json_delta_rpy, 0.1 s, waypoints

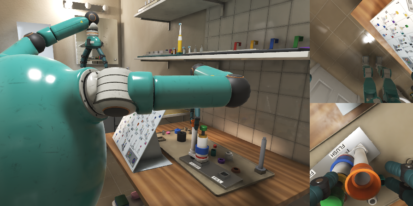R 477 -365 190, 3 2 -100, 96 28 4, 60, tips 0 -39 145, 12 38 147, -12 38 146. L 492 193 443, 0 0 -100, 0 -100 0, 126, tips 0 75 145, 12 -74 147, -12 -74 147. Base. Camera -388 -502 463, 91 35 -21, 36 -93 1

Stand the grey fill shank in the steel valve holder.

{"right": {"position": {"x": -0.1, "y": -0.3, "z": 27.7}, "grip": 0.48, "thumb": {"thumb_x": 0.0, "thumb_y": 0.2, "thumb_z": 0.0}, "index": {"index_x": 0.0, "index_y": 0.3, "index_z": 0.1}, "middle": {"middle_x": 0.0, "middle_y": 0.2, "middle_z": -0.1}}, "left": {"position": {"x": 0.5, "y": 0.1, "z": -1.3}, "rotation": {"roll": 0.2, "pitch": 0.1, "yaw": 0.1}}, "base": {"forward": -0.1, "left": 0.1, "turn_left": 0.0}}
